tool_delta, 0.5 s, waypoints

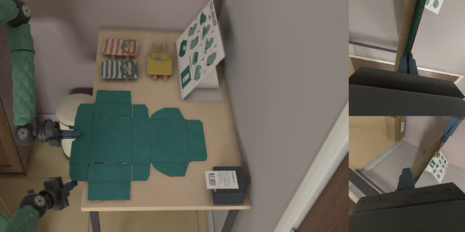R -269 1341 839, 46 47 75, -29 -72 63, 0. L -281 1313 1055, 100 0 6, 0 -100 0, 2. Camera 2097, 6 74 67, 100 -8 0

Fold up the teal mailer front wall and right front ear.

R465572486513509500500 L500501499500500500498
